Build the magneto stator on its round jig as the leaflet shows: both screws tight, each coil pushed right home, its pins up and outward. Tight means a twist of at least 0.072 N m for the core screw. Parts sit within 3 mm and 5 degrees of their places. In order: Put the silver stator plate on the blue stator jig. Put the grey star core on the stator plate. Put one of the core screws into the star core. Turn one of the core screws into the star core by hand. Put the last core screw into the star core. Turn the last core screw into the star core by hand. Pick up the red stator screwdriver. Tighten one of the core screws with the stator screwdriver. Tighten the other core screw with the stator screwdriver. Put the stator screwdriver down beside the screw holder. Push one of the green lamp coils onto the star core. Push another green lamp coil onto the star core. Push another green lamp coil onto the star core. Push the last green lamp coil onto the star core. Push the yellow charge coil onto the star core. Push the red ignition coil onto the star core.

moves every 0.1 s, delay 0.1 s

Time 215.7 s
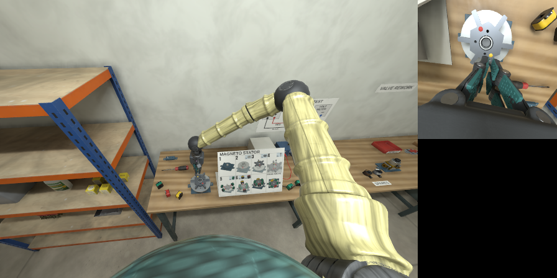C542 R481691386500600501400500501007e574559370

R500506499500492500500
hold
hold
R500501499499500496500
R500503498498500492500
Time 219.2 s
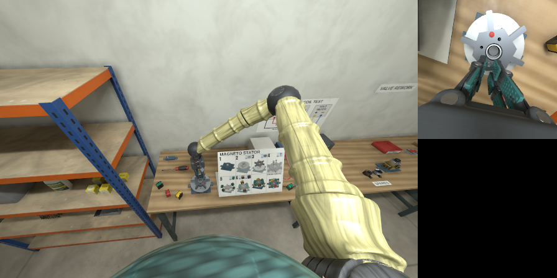C542 R482700385505600499401505484014e569564371

hold
hold
hold
R499499500500500500485
R500500500
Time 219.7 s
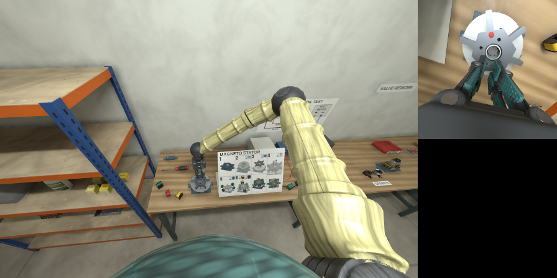C542 R483700384500600500401500484015e573564371

R501500500
hold
R501500500500503500500
R503500500500521500500
R505500500500540500500
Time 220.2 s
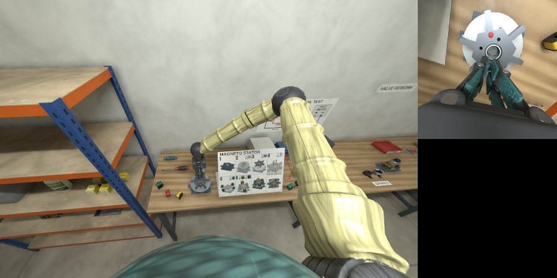C542 R483700384500600500400500490008e573564371

R505500499500548500500
R505500498500550500500
R505500497500550500500
R504500496500550499500
R504500495500550499500e505500499
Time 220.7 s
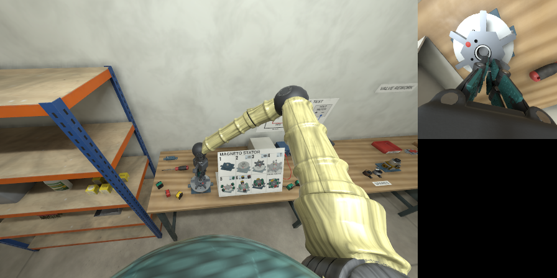C542 R485700384500600500431500572008e575563370

R503500494500550500500
R502500494500550500500
R501500493500550500500
R500500493499550500500
R499500493499550500500
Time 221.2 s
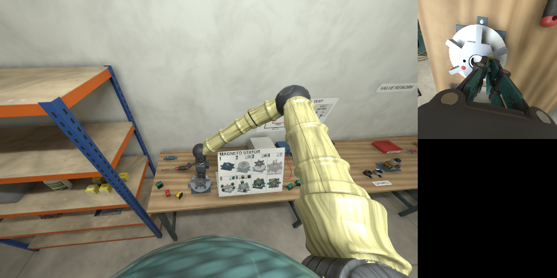C542 R486699381500600501518499598008e576563370

R498500494499550500500
R497500494499550500500e499505501
R497500494500549500500e499506501
R496500495500549500500
R495500496499550500500
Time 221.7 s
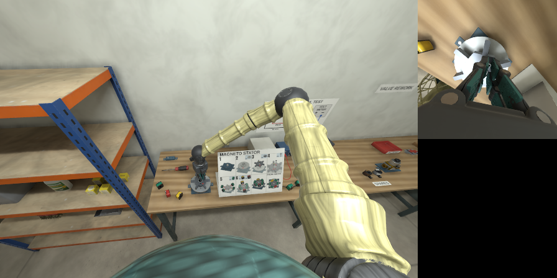C542 R485700379500600501590500543008e576565370

R495500497499550500500
R495500497499550500500
R494500498499551500500
R494500499500552500500
R495500500500552500500
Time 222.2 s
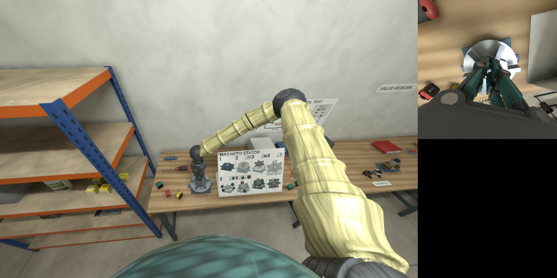C542 R482700379500600500587500452008e575566371

R495500501500549500500
R497500501500535500500
R498499500500521501510
R499499499500510500507
hold
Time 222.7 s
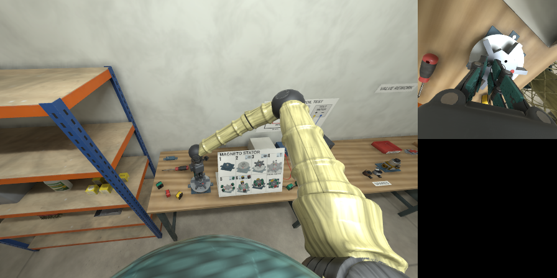C542 R481700380500600500539500408018e574567371

R499500500500500500500
R500500500500495500500
R501499498500476500500e504500499
R502498496500458500500
R503499496500450500500
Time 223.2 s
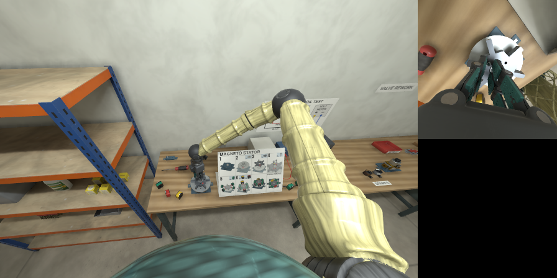C542 R481699380500600500559500419015e574566371

R504499496499449500500
R504500497499449500500
R505500499500449500500
R505500500500449500500
R505499501500450500500
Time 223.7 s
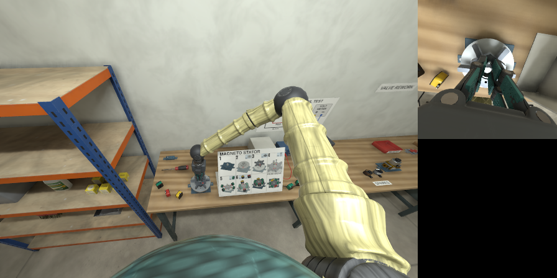C542 R483699378500600500600500503015e575564370

R505499501500451500500
R504500502500451500500
R503500503499451500500
R502500504499451500500
R502500504500451500500
